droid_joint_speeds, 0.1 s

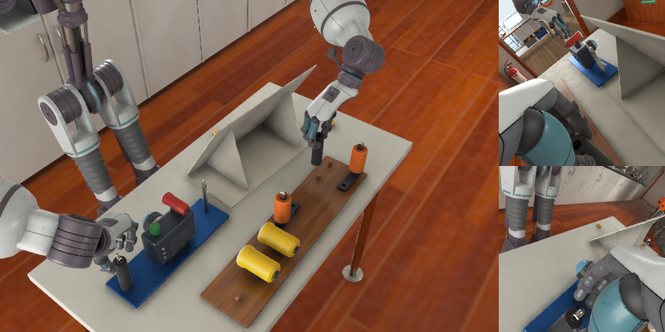R joints 65 72 -78 101 116 -70 -93, 482 -371 146, -2 2 -100, -34 94 2, 42, tips 21 27 153, 33 89 155, 9 90 154. L joints 81 51 -87 86 115 -65 -76, 653 223 180, 0 1 -100, 18 98 1, 20, tips 22 -38 153, 35 -78 155, 9 -79 155. Torso joints 558. Base. Camera 1124 -718 1080, -43 57 -70, 80 60 0

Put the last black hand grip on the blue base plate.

[0.05, 0.03, 0.03, 0.03, 0.02, -0.06, 0.03, 0.64, 0.000, 0.000, 0.000, 0.000, 0.000, 0.000, 0.000, 0.000, 0.000, 0.15, -0.17, -0.03, 0.28, -0.14, 0.12, 0.49, 0.96, 0.000, 0.000, 0.000, 0.000, 0.000, 0.000, 0.001, -0.010, 0.001, -0.004, 0.000, 0.000, 0.00]
